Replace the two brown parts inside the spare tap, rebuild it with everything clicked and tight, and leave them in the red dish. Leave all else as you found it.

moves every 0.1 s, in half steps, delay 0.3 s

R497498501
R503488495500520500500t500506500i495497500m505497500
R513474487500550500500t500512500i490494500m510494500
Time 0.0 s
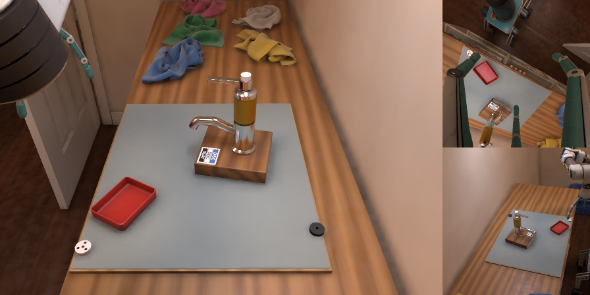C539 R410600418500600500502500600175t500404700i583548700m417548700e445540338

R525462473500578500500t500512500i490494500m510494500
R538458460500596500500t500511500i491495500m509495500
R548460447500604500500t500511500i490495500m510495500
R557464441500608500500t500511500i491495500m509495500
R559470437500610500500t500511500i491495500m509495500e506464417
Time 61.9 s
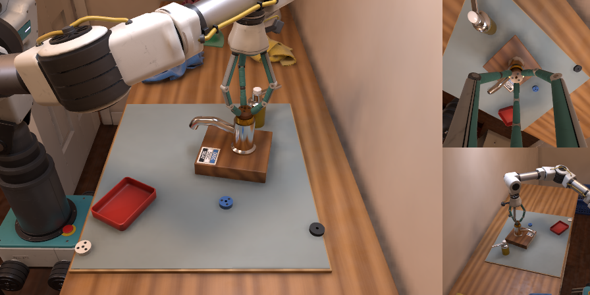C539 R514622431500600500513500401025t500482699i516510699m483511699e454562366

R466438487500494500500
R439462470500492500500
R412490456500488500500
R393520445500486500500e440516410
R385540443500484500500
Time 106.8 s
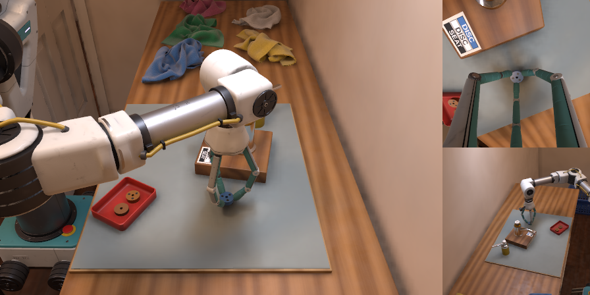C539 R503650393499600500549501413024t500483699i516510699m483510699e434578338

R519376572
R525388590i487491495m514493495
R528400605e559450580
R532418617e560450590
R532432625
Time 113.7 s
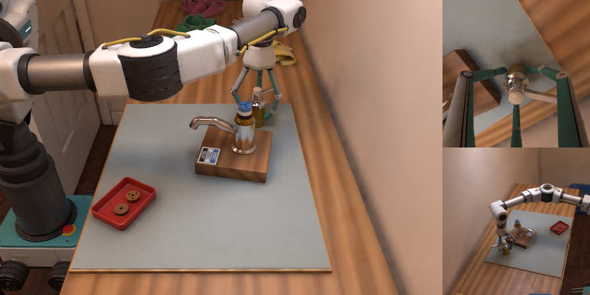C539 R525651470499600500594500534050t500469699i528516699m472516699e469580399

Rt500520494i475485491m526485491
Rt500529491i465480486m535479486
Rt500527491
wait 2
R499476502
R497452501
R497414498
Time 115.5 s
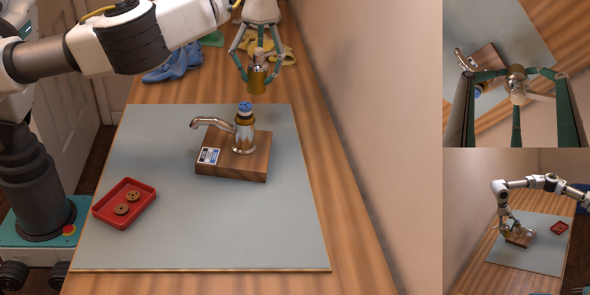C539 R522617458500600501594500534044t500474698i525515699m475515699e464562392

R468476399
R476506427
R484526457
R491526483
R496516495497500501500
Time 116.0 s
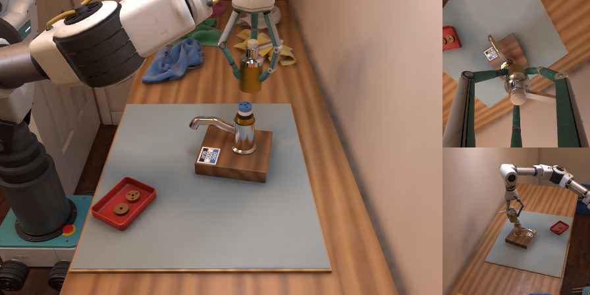C539 R516604436500600501594500535044t500474698i525515699m475515699e457558374

hold
hold
hold
R495508504e497506493
R493520503e500510493
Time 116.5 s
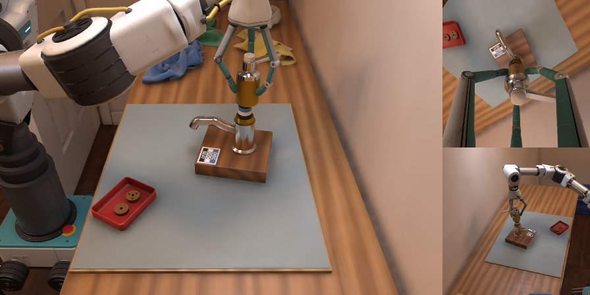C539 R515608431500600500594500535044t500474698i525515699m474515699e455560369

R493530503t500524493i465481486m536481486e501516491
R493532503e502518492
R496524502e499516490
R496512502
hold
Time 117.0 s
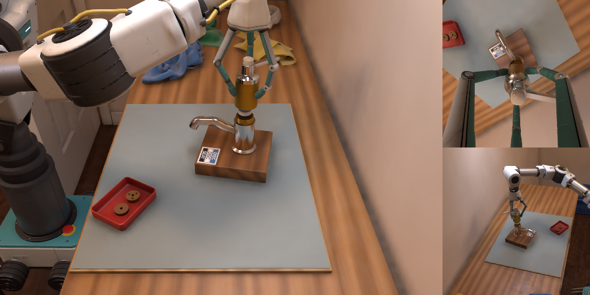C539 R514612431500600500594500535044t500474698i525515699m475516699e455562368

hold
hold
hold
R498506503t500522494i466483487m533482487
R496516502t500519495i470485489m530483489
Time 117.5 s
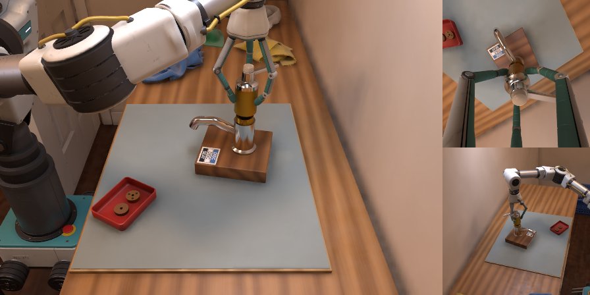C539 R514615431500600500594500535044t500474698i525515699m475516699e455563367

R496520502t500517496i472486490m528485490
R497518501500502500500t500516496i474487491m526486491
R499510502500512500500t500515496i475488491m525487491
R499502502500528500500i476489492m524487492
R499500502500564500500m524488492
R499500502500600500500t500514497
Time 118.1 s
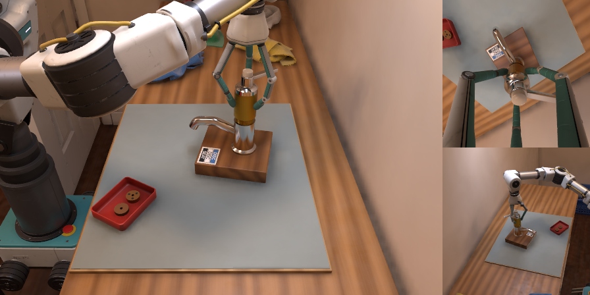C539 R514618431499600500594501535044t500473698i525515699m474515699e455564367

R499498502500628500500i477490493m523488493e497494498
R499498502500640500500
R499498502500646500500m523489493
R497500501500648500500
R497500501499648502500m522489493e497490501
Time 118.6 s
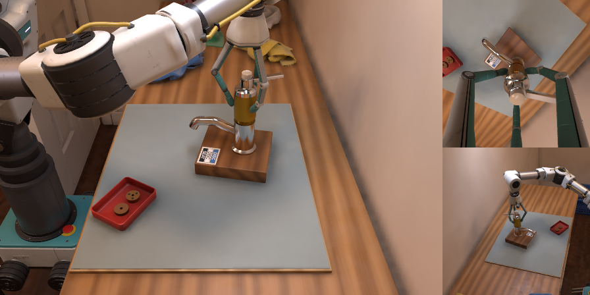C539 R514618431500600500598501482044t500472699i525515699m475515699e455563367

R497500501499648502500
R497498501499648502500
R497498501497650501500
R497500501497650501500e496488502
R495500501497648501500i476492493m521488493
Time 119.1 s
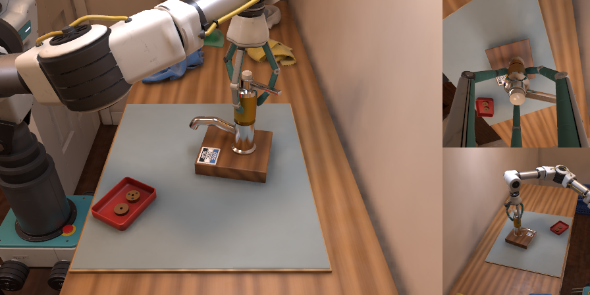C539 R514618431499600501549501413044t500473699i526514699m475516699e454562367

R495498501500648500500
R495500501500648500500
R495500501500648500500e494488499
R495500501499648502500
R493498503499648502500
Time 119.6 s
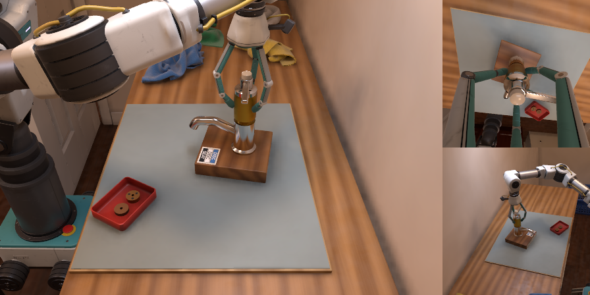C539 R514618431500600500445500416044t500472699i525514699m475515699e453558367

R493500503499648502500
R493500503499648502500e495484504
R495498504500648500500
R495498504500648500500
R495500504500648500500
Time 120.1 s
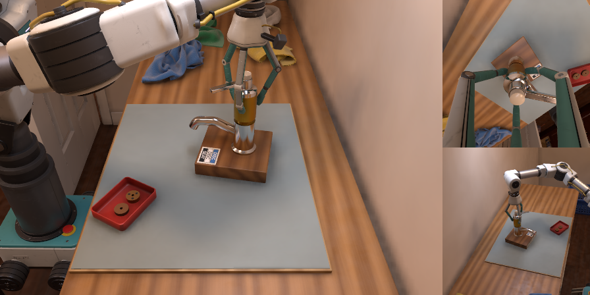C539 R514618431500600500401500490044t500472699i525514699m475515699e452556367

R495500504499648502500
R495500504499648502500
R497500505499648502500e494482506
R497498505500648500500
R497498505500648500500
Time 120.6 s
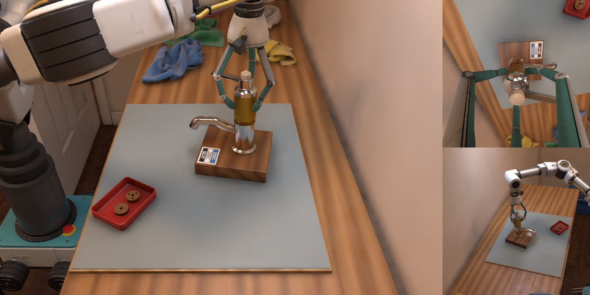C539 R514619430500600500444500583045t500472699i525515699m474515699e451551368

R497500505500642500500
R498498503500606500500i478491493m523490493
hold
hold
R498498503
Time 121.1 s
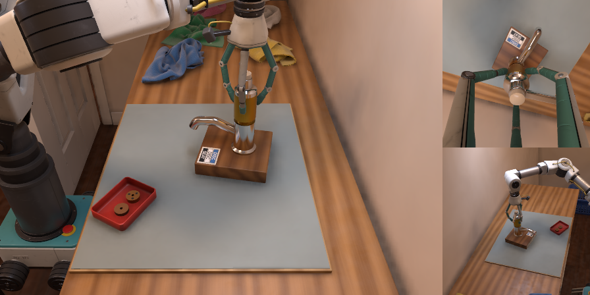C539 R514619431500600500537500593045t500472699i524515699m474515699e449547369

hold
hold
R498500503500498500500t500511498i483493496m517492496
R498500503500492500500t500504499i494498499m506497499
R498500503500478500500t500499500i501500500m499500500
